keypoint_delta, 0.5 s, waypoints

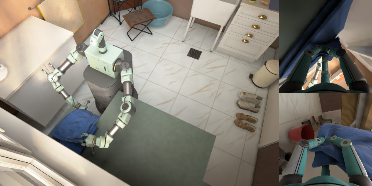R -438 1542 621, 84 28 -47, -12 -74 -66, 4, tips 0 -11 145, 9 3 143, -8 6 143. L -437 1326 338, -83 53 19, -40 -33 -85, 1, tips 0 2 147, 4 -6 148, -12 -10 146. Base. Camera 2183, 0 87 49, 100 0 0

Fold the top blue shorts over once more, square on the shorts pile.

R507483528506509517490498482t500524483i472486477m528483477 L499500500484486466517513535t500470477i465524462m532522472 B500500500
